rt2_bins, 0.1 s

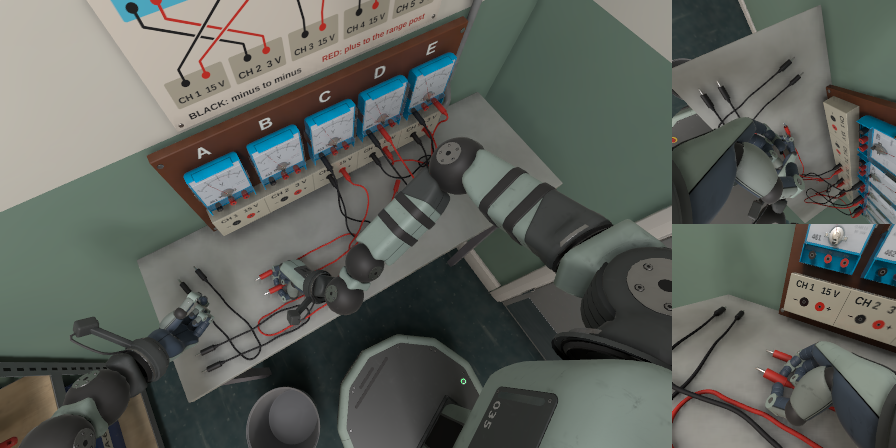R 501 -27 -1, 29 51 -81, 88 -48 1, 3, tips 15 27 90, 16 50 92, 5 37 63, -8 34 55. L 552 65 167, 6 -100 -6, -5 -6 100, 12, tips 14 -22 90, 15 -56 92, 5 -37 62, -8 -33 55. Base. Camera 301 22 762, 23 -30 -93, -81 -58 -1

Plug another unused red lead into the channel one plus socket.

0 128 128 128 128 128 128 255 128 130 126 128 126 126 128 128 127 128 128 126 128 128 128 128 128 128 219 128 128 128 128 128 128 128 128 128 128 128 128 128 128 128
